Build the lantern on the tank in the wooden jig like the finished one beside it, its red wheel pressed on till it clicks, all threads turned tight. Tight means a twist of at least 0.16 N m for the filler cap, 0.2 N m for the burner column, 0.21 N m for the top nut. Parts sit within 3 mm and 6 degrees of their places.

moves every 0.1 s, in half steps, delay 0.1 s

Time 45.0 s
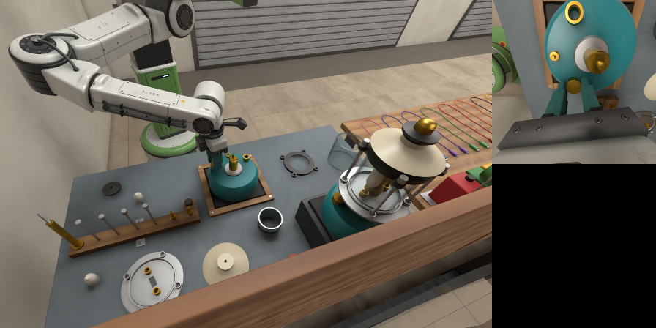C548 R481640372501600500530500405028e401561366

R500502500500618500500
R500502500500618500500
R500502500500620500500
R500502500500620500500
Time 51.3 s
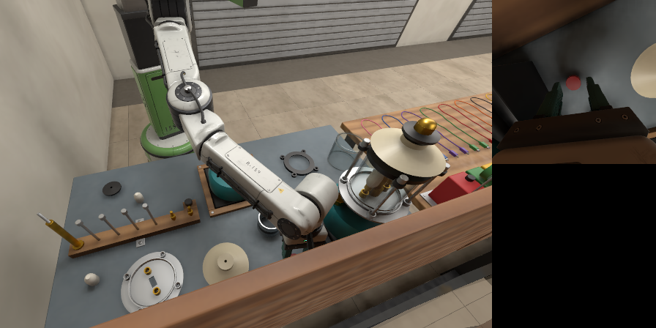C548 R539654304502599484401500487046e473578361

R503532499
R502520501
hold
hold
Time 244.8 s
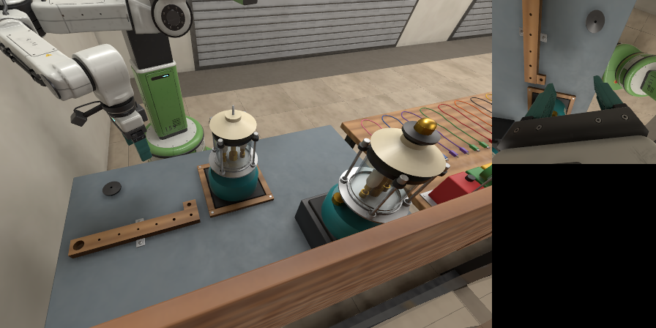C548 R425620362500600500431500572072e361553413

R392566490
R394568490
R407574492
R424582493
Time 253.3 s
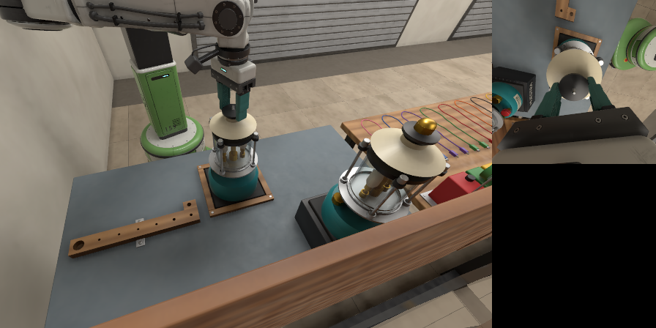C548 R496588369500600500431500573051e414529364

hold
hold
hold
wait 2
R500488500
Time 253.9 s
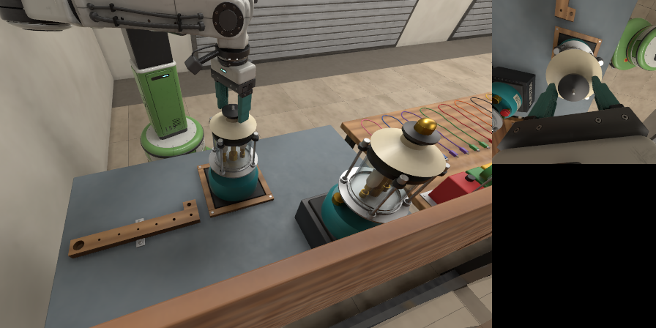C548 R496588369500600500431500572066e414529364

R500478500500498500500
R500478500500492500500
R500486500500484500500
R500490500500464500500
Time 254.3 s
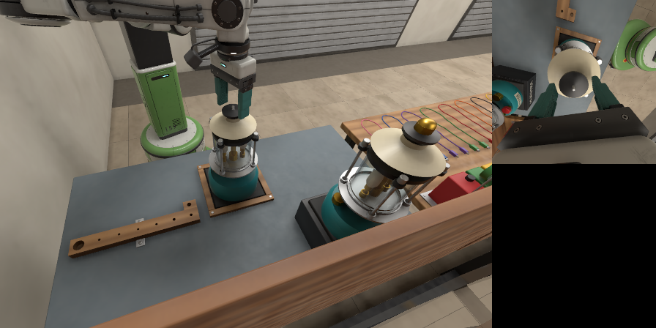C548 R496584369500600500428500570066e414528365

R500490500500442500500
R500490500500420500500
R500490500500408500500e504528491
R500490500500402500500e507530490
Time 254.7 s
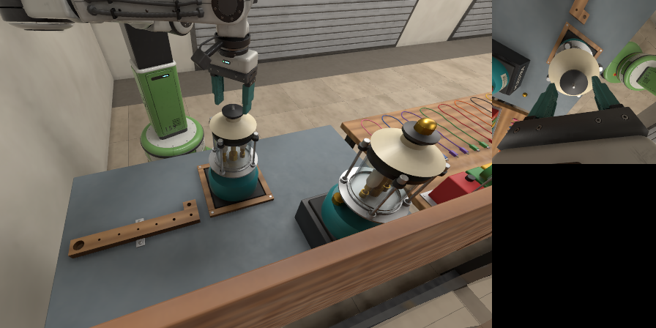C548 R496582369500600500405500531066e414531363

R500488500500402500500e506524492
R500488500500402500500e504512495
R500488500500402500500e504492502
R500488500500402500500e502496501
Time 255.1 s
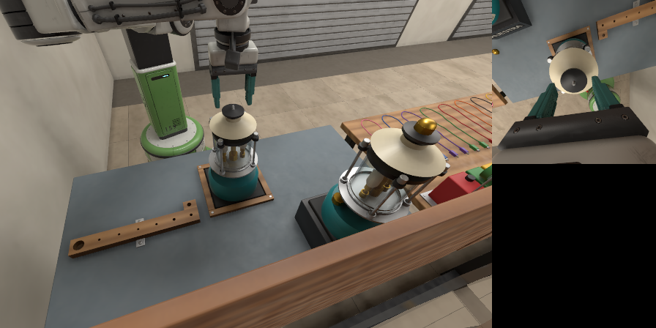C548 R496580369500600500408500461066e415534362

R499488502500402500500e501490503
R499490502500400500500e498488504
R500488500500400500500e500498500
R500488500500402500500e501490503
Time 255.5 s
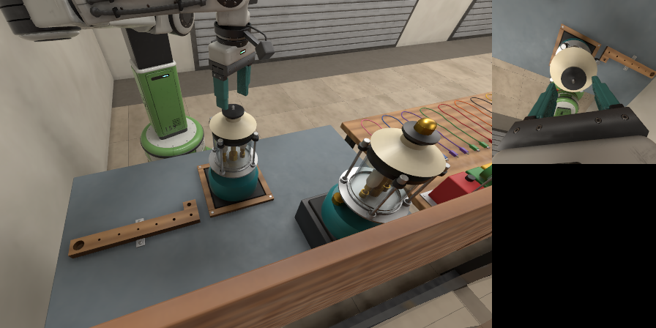C548 R496578369500600500456500410066e415533363

R500488500500402500500e499492502
R500488500500404500500e501502498
R500490500500410500500e499494502
R500492500500424500500e498490504
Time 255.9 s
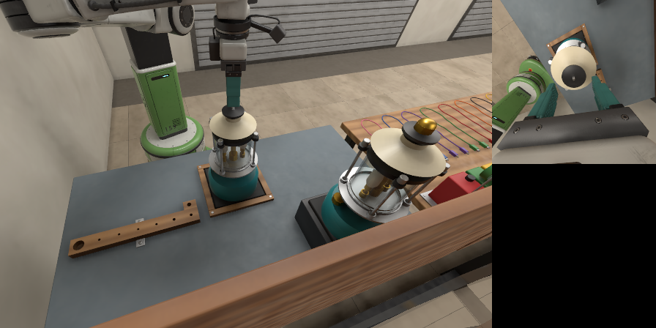C548 R496576369500600500516500401066e415532363

R499492502500438500500e500500500
R500494500502458501500e502508496
R500496500500474500500
R500498500500488500500
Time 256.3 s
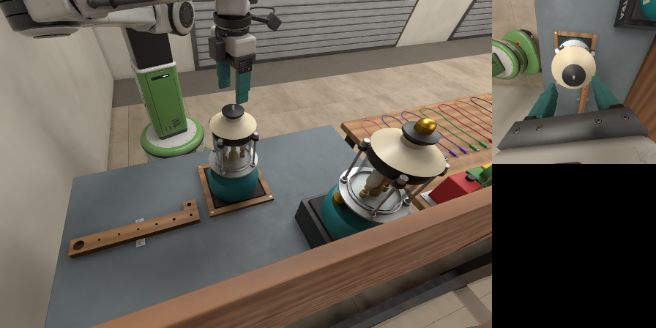C548 R496574369500600500558500419066e415531363

hold
hold
hold
B501502501
B503507503
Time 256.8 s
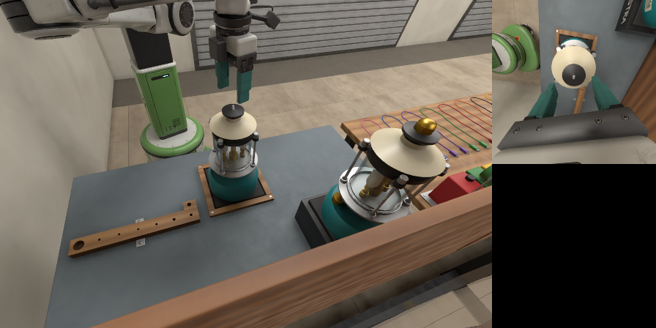C548 R496574369500600500562500422066e416532363

B505516507
B508524511
B511532514
B513539517
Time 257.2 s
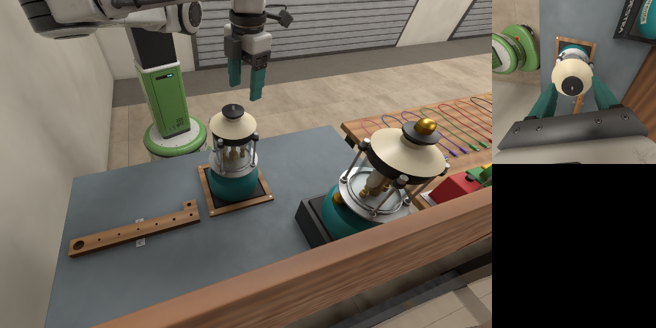C548 R508574374500600500564500423066e431532366

B515545520
B517551522
B518556524
B519560526
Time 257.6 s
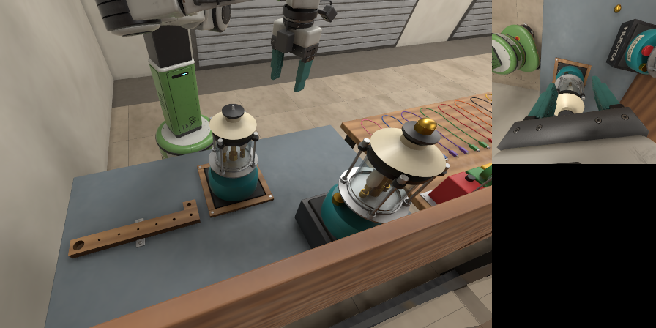C548 R534574385500600500568500427066e454532372

B520563528
B521565529
B521566529
B521566528
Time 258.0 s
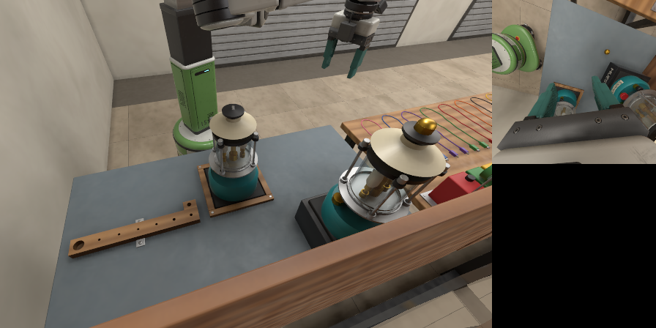C548 R572574405500600500574500433066e494532385

B521564528
B520562527
B519558526
B517553524
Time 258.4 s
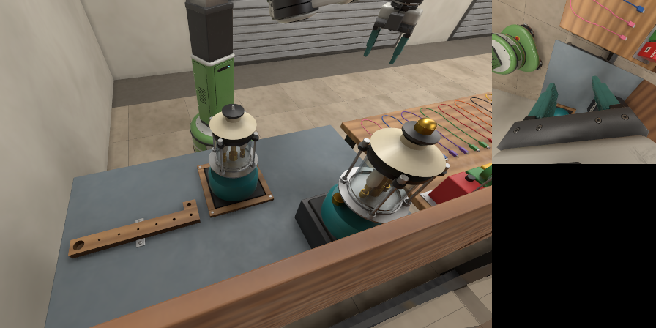C548 R614574431500600500580500440066e542532407

B515548521
B514542518
B512535515
B509527512
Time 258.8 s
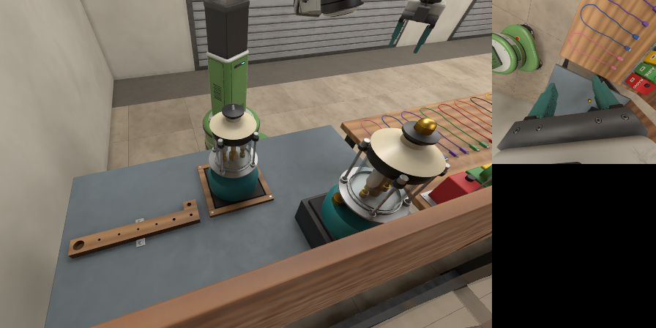C548 R639574451500600500584500445066e567532420

B506519509
B504511505
hold
hold
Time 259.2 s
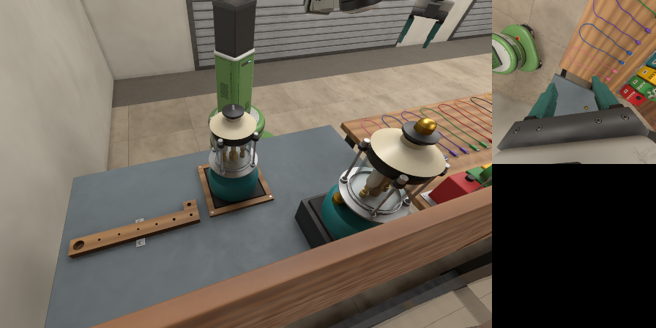C548 R648574458500600500585500447066e574532425

hold
hold
hold
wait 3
R493508490500500500495
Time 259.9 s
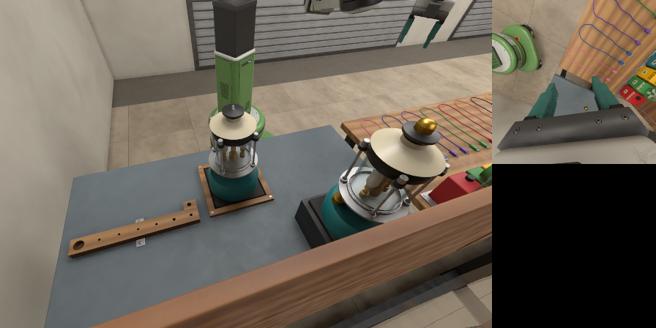C548 R648574458500600500585500447066e574532425

R487518476e471496502
R473534454e447496504
R461546433e435516503
R452560418500500500495e425540500
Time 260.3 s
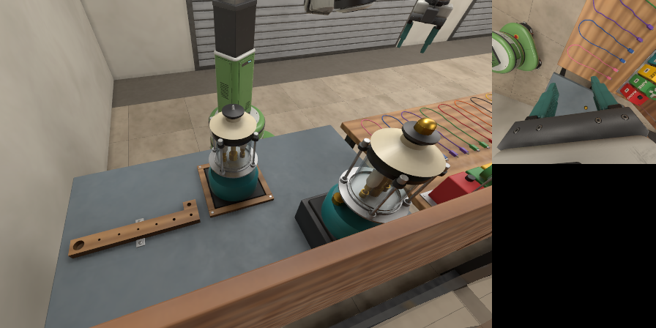C548 R644579451500600500585500447061e564533425

R449568410
R447568409500500500495
R446568407
R446568407498500499495
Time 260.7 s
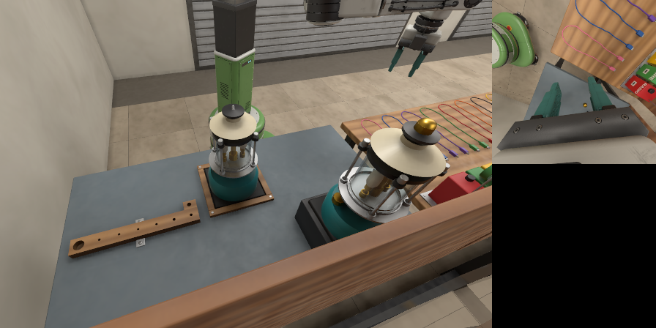C548 R633593432500600500585500447051e550544426

R446570407
R447570409500500500497
R448568408
R446568407
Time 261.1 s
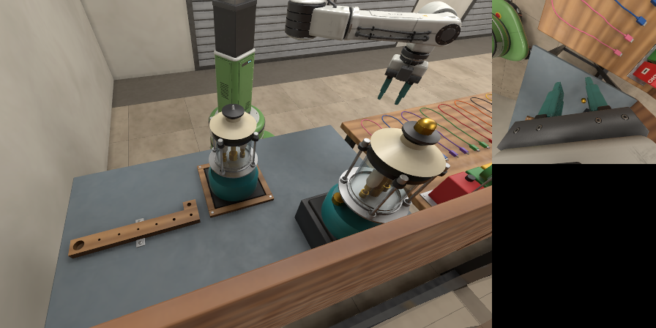C548 R623606415500600501585500447043e542551428

R446568408
R447568409
R448568408
R448570408
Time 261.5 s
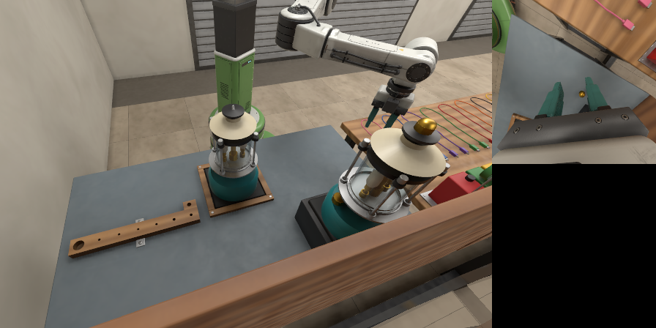C548 R611623393500600501585500447043e537560430

R448570408
R450570413
R456568420
R468568441
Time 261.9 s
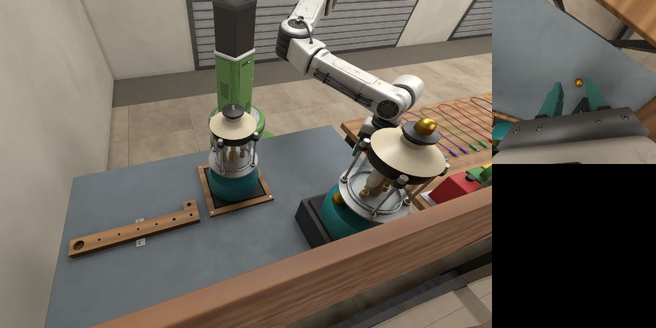C548 R600638375500600501585500447043e541568429

R483564466
R494548484
R501530494
R501514498
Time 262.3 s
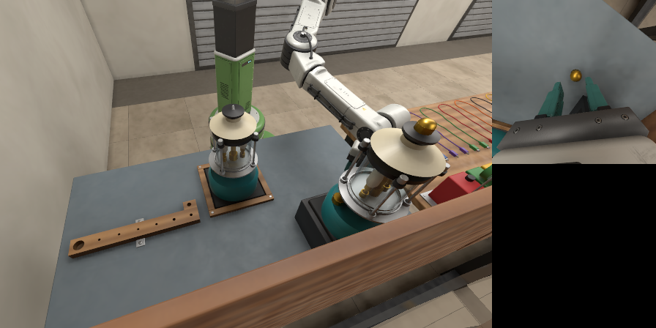C548 R596650368500600501585500447043e544574429

hold
hold
hold
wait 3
R502508501500500500494
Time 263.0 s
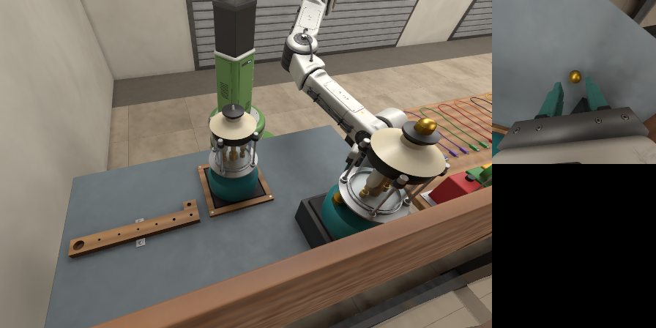C548 R596651368500600500585500447043e544574429

R504520502
R506534501
R504540500
R504536502
